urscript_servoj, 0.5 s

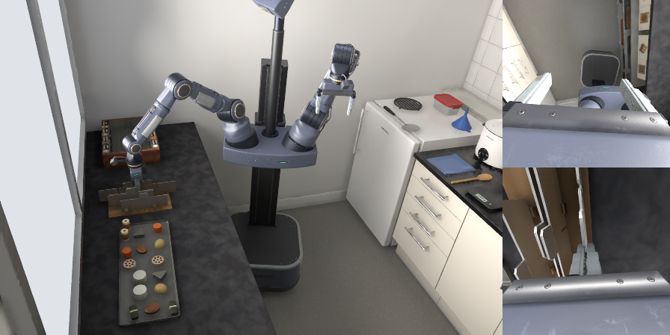R joints 36 42 -24 78 5 46 18, 374 -596 61, 0 0 -100, -95 -30 0, 3. L joints -19 15 3 60 -21 111 15, 428 208 517, 0 0 -100, 0 -100 0, 110. Torso joints 563. Base. Camera 1940 -110 1248, -83 1 -56, -2 100 5
servoj([0.6304, 0.7387, -0.4130, 1.3675, 0.0825, 0.8027, 0.3087]) # right
rq_move(249) # right
servoj([-0.3253, 0.2670, 0.0528, 1.0548, -0.3624, 1.9316, 0.2670]) # left
rq_move(0) # left
set_torso([0.563])
set_base([0.000, 0.000, 0.0000])

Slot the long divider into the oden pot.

servoj([0.5591, 0.5840, -0.4519, 1.3640, 0.0364, 0.9641, 0.3372]) # right
rq_move(255) # right
